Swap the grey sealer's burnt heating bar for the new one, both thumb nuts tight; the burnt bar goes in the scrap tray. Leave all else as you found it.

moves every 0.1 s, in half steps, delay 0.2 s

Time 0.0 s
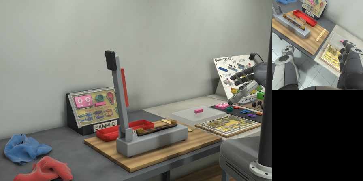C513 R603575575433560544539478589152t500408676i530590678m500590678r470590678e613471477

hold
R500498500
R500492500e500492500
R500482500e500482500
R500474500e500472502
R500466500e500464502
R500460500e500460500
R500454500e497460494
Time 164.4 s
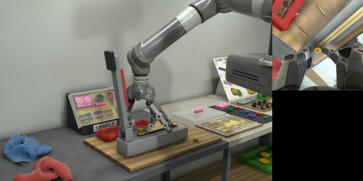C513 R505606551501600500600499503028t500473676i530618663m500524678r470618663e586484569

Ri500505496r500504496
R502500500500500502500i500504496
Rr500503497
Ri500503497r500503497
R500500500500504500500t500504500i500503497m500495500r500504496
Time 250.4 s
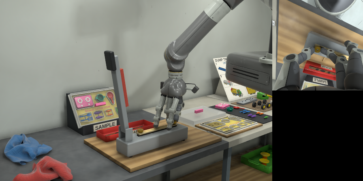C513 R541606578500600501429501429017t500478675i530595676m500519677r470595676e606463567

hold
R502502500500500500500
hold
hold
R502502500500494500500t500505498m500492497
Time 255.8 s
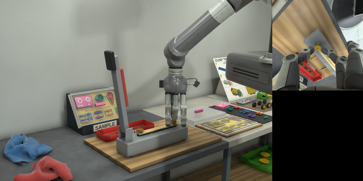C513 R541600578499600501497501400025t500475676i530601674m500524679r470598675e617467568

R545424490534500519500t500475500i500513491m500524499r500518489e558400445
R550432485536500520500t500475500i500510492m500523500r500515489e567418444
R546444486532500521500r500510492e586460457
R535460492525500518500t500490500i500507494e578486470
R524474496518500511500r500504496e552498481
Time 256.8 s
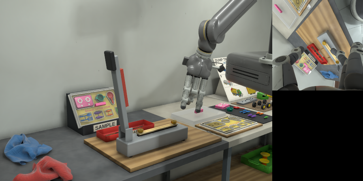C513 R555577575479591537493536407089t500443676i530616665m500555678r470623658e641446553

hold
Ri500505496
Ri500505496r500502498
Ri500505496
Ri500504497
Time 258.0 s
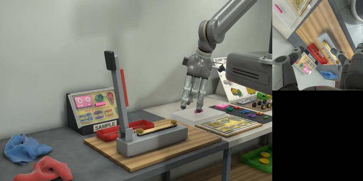C513 R555577575479591537493536407089t500443676i530624658m500555678r470622659e641446553

done
